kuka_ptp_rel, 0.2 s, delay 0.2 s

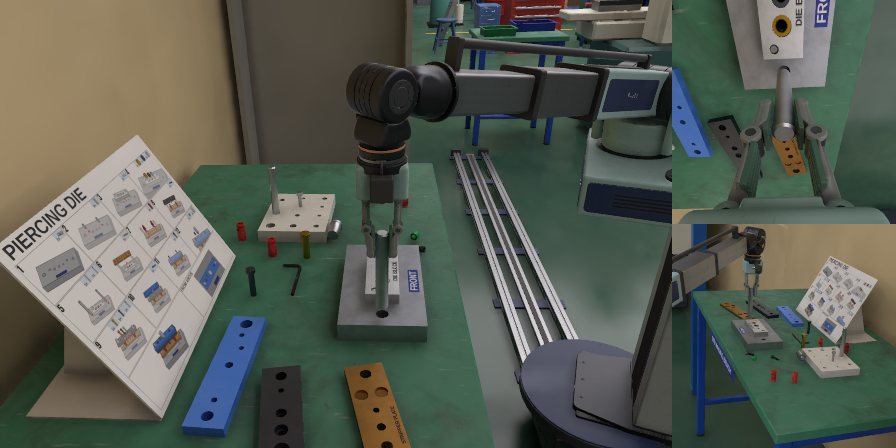R joints -63 100 168 180 0 -100 133, 413 707 159, 0 0 -100, -94 -34 0, 19. Torso joints 614. Base. Camera 175 1352 556, 39 -80 -46, -91 -42 -4

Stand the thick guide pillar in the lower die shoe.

PTP_REL {A1 0.00, A2 -0.06, A3 0.1, A4 0.1, A5 0.01, A6 0.05, A7 0.00}
GRIP(10.8)
